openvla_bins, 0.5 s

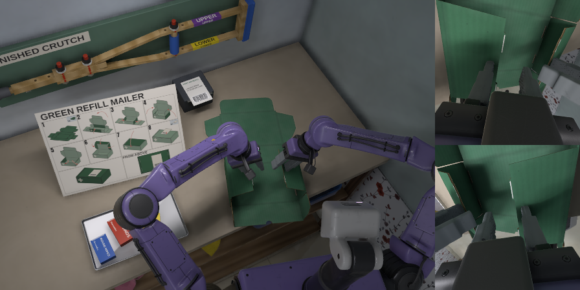R 205 65 1368, -48 50 72, 87 15 47, 42. L 113 71 1356, 36 43 83, 93 -28 -25, 42. Base. Camera 2110, 7 -51 -85

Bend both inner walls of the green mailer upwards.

141 113 106 129 139 122 114 120 115 104 126 117 134 113 128 128 128
